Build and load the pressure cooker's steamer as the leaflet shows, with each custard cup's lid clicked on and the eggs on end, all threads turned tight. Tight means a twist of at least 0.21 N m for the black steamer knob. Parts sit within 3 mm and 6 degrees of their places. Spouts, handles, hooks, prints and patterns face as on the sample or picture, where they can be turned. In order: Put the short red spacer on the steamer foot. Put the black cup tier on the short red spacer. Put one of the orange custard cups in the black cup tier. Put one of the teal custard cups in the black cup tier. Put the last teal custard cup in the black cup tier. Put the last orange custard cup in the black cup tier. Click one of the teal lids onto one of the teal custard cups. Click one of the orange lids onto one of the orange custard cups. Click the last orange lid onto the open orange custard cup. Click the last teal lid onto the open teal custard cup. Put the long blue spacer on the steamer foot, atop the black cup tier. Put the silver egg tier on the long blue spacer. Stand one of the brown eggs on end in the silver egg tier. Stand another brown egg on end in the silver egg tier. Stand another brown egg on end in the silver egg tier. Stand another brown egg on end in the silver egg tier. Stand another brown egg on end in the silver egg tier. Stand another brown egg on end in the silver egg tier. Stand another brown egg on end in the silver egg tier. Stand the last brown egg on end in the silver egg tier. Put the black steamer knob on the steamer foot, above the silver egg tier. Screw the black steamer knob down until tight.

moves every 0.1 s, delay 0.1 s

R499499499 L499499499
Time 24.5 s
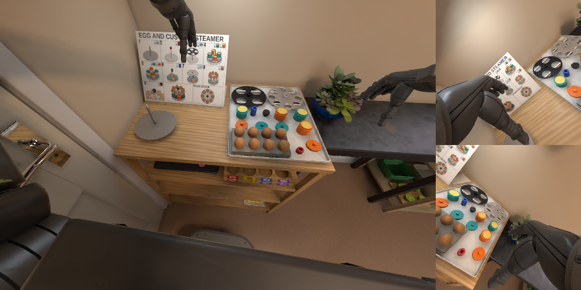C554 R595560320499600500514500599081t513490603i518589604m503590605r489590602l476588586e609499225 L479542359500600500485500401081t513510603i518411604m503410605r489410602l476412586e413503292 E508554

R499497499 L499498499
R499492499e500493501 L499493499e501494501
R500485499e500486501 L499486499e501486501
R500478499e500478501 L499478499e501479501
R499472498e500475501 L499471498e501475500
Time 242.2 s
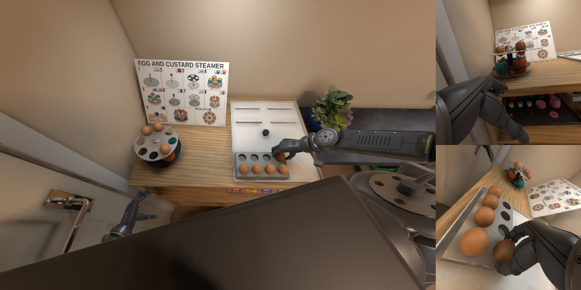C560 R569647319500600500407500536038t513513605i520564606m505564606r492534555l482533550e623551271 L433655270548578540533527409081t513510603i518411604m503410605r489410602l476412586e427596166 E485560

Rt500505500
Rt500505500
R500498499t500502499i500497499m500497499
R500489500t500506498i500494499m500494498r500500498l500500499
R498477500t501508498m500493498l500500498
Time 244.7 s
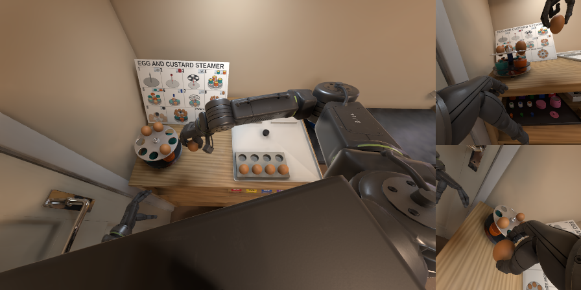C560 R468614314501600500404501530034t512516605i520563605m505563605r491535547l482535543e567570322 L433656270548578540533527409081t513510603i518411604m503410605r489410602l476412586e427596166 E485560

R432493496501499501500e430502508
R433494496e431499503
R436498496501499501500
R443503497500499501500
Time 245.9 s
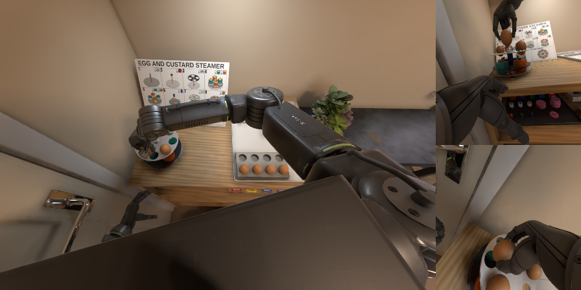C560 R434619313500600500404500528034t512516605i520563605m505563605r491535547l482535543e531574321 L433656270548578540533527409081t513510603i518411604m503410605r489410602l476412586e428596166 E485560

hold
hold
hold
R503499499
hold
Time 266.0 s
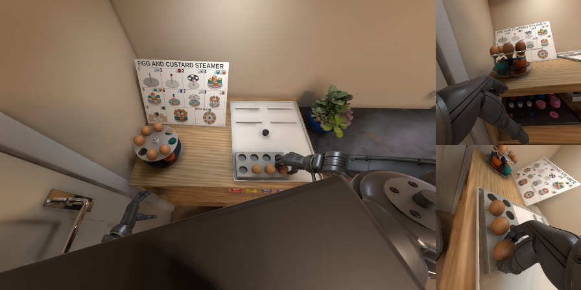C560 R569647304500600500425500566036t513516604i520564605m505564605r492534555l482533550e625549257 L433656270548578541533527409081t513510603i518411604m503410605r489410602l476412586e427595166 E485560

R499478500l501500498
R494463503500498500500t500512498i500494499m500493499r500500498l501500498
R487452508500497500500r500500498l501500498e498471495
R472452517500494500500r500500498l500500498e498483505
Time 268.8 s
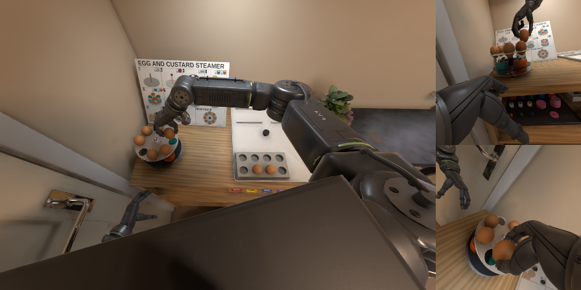C560 R451618330501600500401501484034t514516604i520563605m505563606r491536547l482535543e546571324 L433656270548578540533527409081t513510603i518411604m503410605r489410602l476412586e427595166 E485560

hold
R501500500
hold
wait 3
R503499499
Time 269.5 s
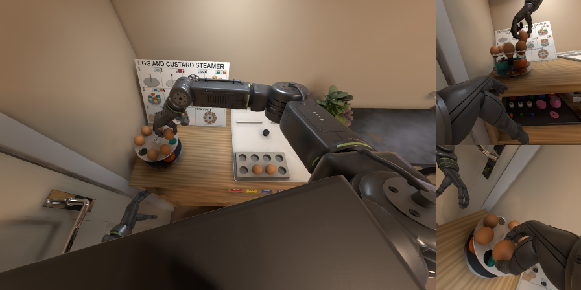C560 R450619331500600500401500485035t513516604i520563605m505563606r491536547l482535543e546572323 L433656270548578540533527409081t513510603i518411604m503410605r489410602l476412586e427595166 E485560

hold
hold
hold
hold
R501509499
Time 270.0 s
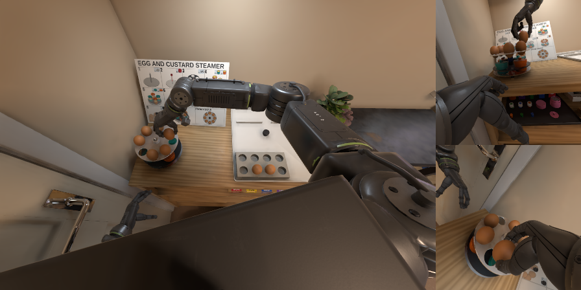C560 R451619331500600500401500485035t513516604i520563605m505563606r491536547l482535543e546572323 L433656270548578540533527409081t513510603i518411604m503410605r489410602l476412586e427595166 E485560

R501518498
R501524498
R501523498
R501518499
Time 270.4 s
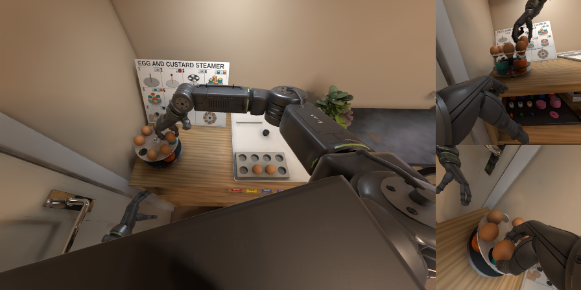C560 R451626330500600500401500485035t513516604i520563605m505563606r491536547l482535543e546575322 L433656270548578540533527409081t513510603i518411604m503410605r489410602l476412586e427595166 E485560

R501513499t499509499i499496500m500495499
Rt500503500i500499500m500498500
R501502499t500499500i500501500m500501500
Ri500501500m500501500
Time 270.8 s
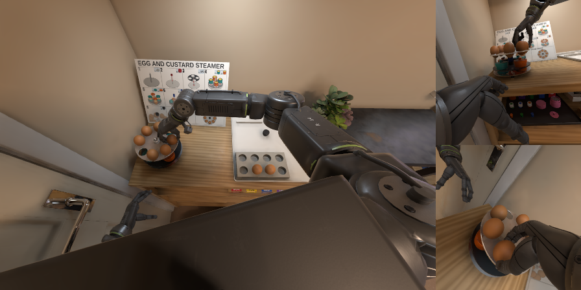C560 R451629330500600500401500485037t513514605i520564605m505564606r491536547l482535543e545577321 L433656270548578540533527409081t513510603i518411604m503410605r489410602l476412586e427595166 E485560

Rt500498500i500502500m500502500
Rt500498500i500503500m500503500
Rt500495500i500506500m500506500r500499501l500499501
Rt500494500m500506500r500498503l501498502
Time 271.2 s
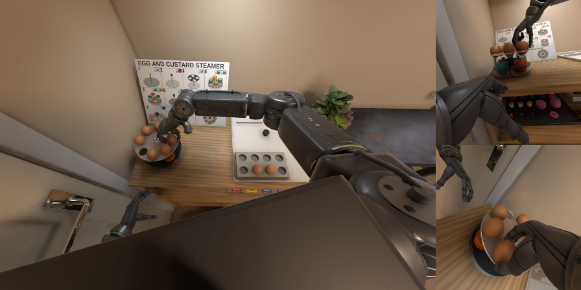C560 R451629330500600500401500485043t513512605i520567605m505568606r492536547l482535543e545577321 L433656270548578540533527409081t513510603i518411604m503410605r489410602l476412586e427595166 E485560

Rt500496500r500499505l500499505
Rl500500503
Rr500500502l500500502
Rr500500502l500500501
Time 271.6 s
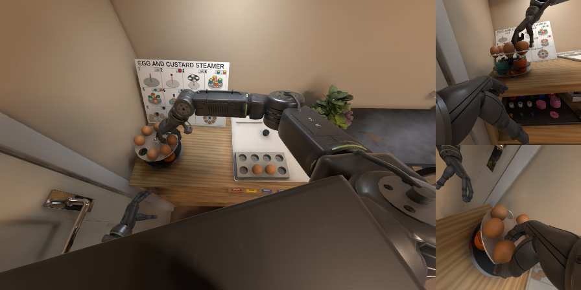C560 R451629330500600500401500485050t513508604i520570605m506572606r492534552l482533547e545577321 L433656270548578540533527409081t513510603i518411604m503410605r489410602l476412586e427595166 E485560

R501498499l500500501
R501490499r500500502l500500501
R502479499t500499500i499502500r500500502l500500501
R508466498500499500500
R517460495500498500500i500501500l501500501
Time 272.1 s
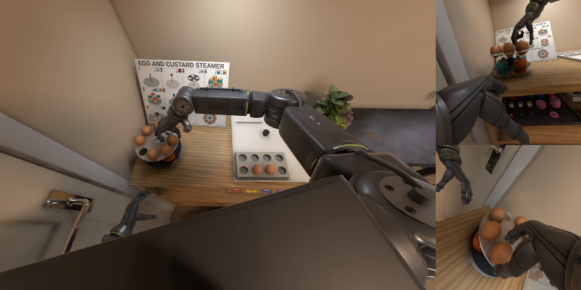C560 R451623330500600500401500484052t513507605i520572605m505572606r492534555l481533549e547575322 L433656270548578540533527409081t513510603i518411604m503410605r489410602l476412586e427595166 E485560

R533469490500496500500e533483505
R549485486500495500500
R559500483500494500500l500500501
R563509482499493500500
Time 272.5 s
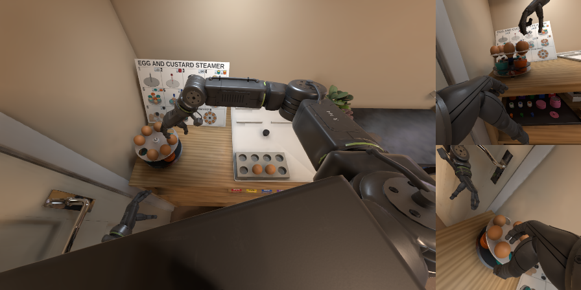C560 R465616326500600501402500479052t513507605i520572605m505572606r492534555l482533549e561571323 L433656270548578540533527409081t513510603i518411604m503410605r489410602l476412586e427595166 E485560

R563513481499493499500
R563514481499493499500
R562514481499493499500
R562514481499492499500
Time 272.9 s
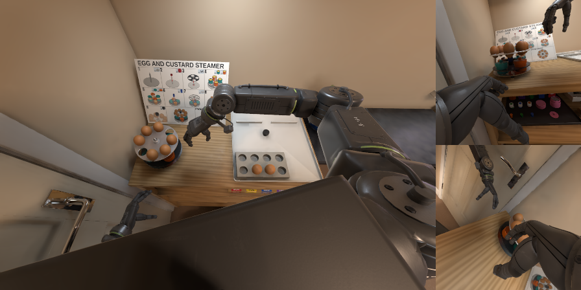C560 R486620320500600501404500472052t513507605i520572605m505572606r492534555l482533550e581572316 L433656270548578540533527409081t513510603i518411604m503410605r489410602l476412586e427595166 E485560

R562515481499492499500
R563515481499493499500e550489468
R563514481499493500500
R563514481499493500500
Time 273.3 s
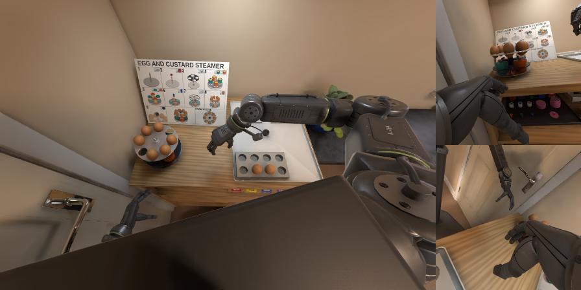C560 R508625314500600500407500463052t513507605i520572605m505572606r492534555l482533550e599569305 L433656270548578540533527409081t513510603i518411604m503410605r489410602l476412586e427595166 E485560

R562514481500493500500
R561515481500493499500
R557514482500493499500
R550514484499494499500
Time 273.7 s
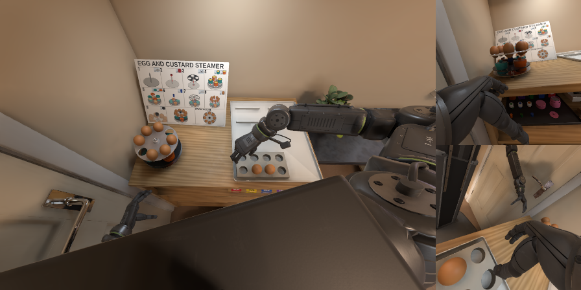C560 R529630308499600501410500456052t513507605i520572605m505572606r492534555l482533550e612563291 L433656270548578540533527409081t513510603i518411604m503410605r489410602l476412586e426595166 E485560

R539513488499495499500
R529513492
R517511495
R509508497500499500500
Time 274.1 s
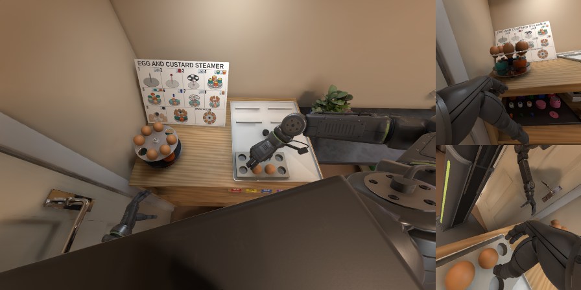C560 R540635305500600500412500452052t513507605i520572605m505572606r492534555l482533550e617560284 L433656270548578541533527409081t513510603i518411604m503410605r489410602l476412586e426595166 E485560

R503505498
hold
hold
hold
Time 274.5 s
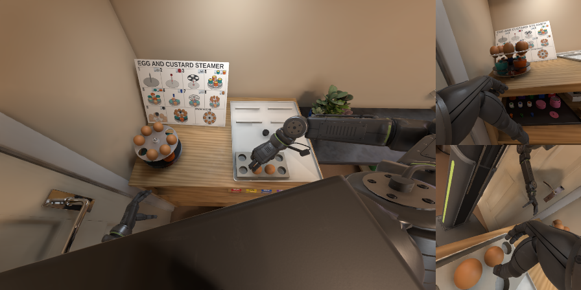C560 R541636304500600500413500452052t513507605i520572605m505572606r492534555l482533550e617560284 L433656270548578540533527409081t513510603i518411604m503410605r489410602l476412586e426595166 E485560

hold
hold
R499500500
hold
R499500500
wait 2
R499509500
R500518500
R500525499
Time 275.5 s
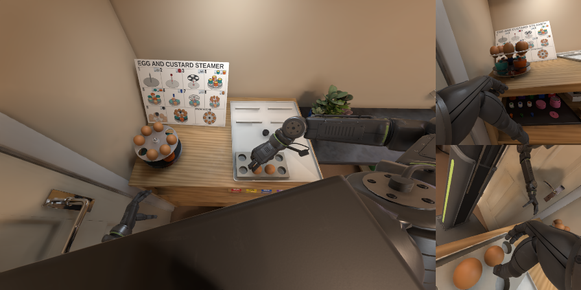C560 R541639305500600500413500452052t513507605i520572605m505572606r492534555l482533550e616561285 L433656270548578541533527409081t513510603i518411604m503410605r489410602l476412586e427595166 E485560

R501525499t500503500i500497500m500497500
R500520499t500505500i500495500m500495499
R500513500t500505500i500495500m500494499
R499507500t500505500i500495500m500495500
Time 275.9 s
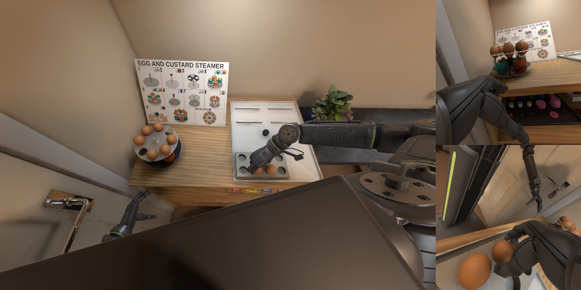C560 R541646305500600500413500452044t513511605i520567605m505567605r492534555l482533550e615565287 L433656270548578540533527409081t513510603i518411604m503410605r489410602l476412586e426595166 E485560

Rt500504500i500495500m500495500
R500500499t500504500i500495500m500495500
Rt500504500i500499500m500499500
Rt500501500i500499500m500499500
Rt500505499i499497499m500497499l500500499
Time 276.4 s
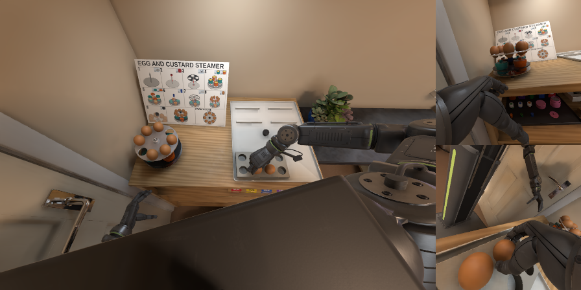C560 R541647305500600500413500452037t513515605i520565606m505564606r492534555l482533550e614565287 L433656270548578540533527409081t513510603i518411604m503410605r489410602l476412586e427595166 E485560

Rt501509498i499494499m500494498r500500497l500500498
R500498499t501511498i499493499m500493498l501500498
R500490499l501500498
R499480501t501509499r500500498l501500498
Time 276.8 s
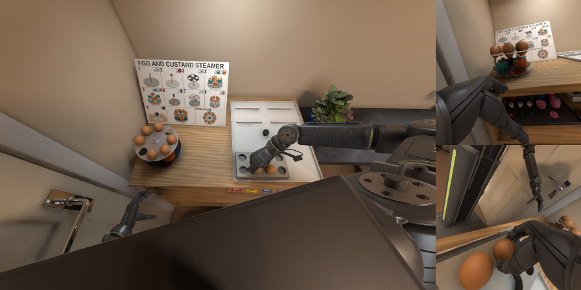C560 R541646304500600500413500452035t513516604i520563605m505563605r492534552l482533548e615564286 L433656270548578540533527409081t513510603i518411604m503410605r489410602l476412586e427595166 E485560

R494467508t500507499i500495499m500496499r500500498
R487459517r500500498l500500498
R478462530t500510498m500496499r500500498e489498519
R470469540t501511498i499495499m500495499r500500498l500500498e480505530
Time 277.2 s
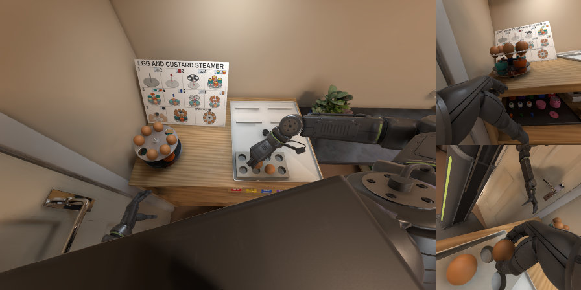C560 R537634310500600500413500452035t513515604i520563605m506562605r492534550l482533546e614562288 L433656270548578541533527409081t513510603i518411604m503410605r489410602l476412586e426595166 E485560

R463477546t501512498i499494499r500500498e471511538
R458482546r500501498l500501498e464514541
R452485542e460512541
R448486537
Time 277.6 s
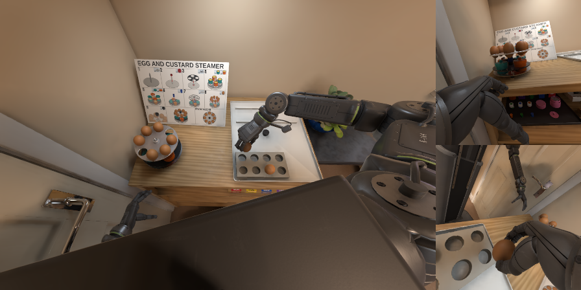C560 R523627326500600500413500451035t513515604i520563605m506562605r492535548l482534543e603566302 L433656270548578540533527409081t513510603i518411604m503410605r489410602l476412586e427595166 E485560

R444487530
R441488525r499501499l500501499
R439489519
R437490515
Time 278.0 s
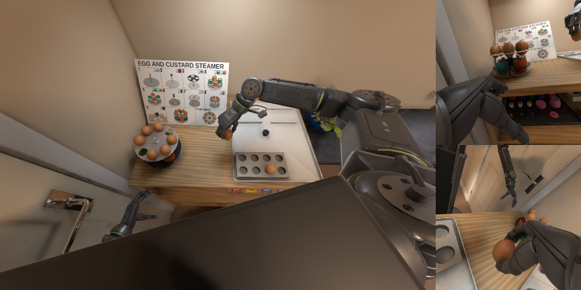C560 R504623336500600499413500451035t513515604i520563605m506562605r491536547l482535543e586569314 L433656270548578540533527409081t513510603i518411604m503410605r489410602l476412586e427595166 E485560

R436491510e445501525
R435491507
R435492505
R435492505
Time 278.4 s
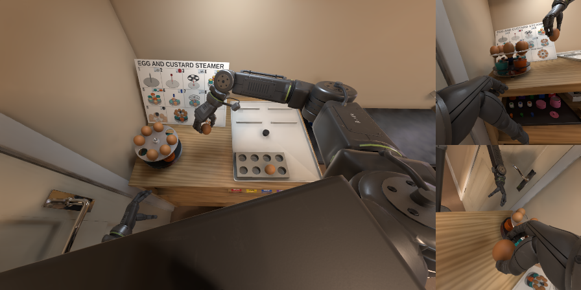C560 R481620339500600499413500451035t513515604i520563605m506562605r491536547l482535542e567570322 L433656270548578540533527409081t513510603i518411604m503410605r489410602l476412586e427595166 E485560

R435492504
R436492504e435495506
R440493504
R447495503
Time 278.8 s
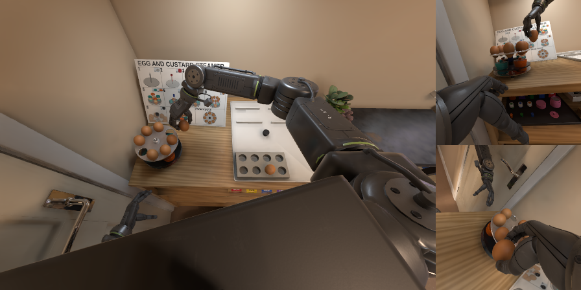C560 R459617341500600499413500451035t513515604i520563605m506562605r491536547l482535542e545568324 L433656270548578540533527409081t513510603i518411604m503410605r489410602l476412586e427595165 E485560

R458498502
R469502501
R481505501
R490506501
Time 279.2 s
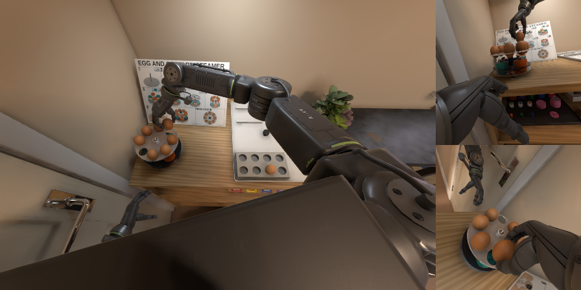C560 R446617342500600500413500451035t513515604i520563605m506562605r491536547l482535542e531568322 L433656270548578540533527409081t513510603i518411604m503410605r489410602l476412586e427595166 E485560

Rt501510499i500495500
Rt500508499i500496500m499496499
R501500499l500500501
hold
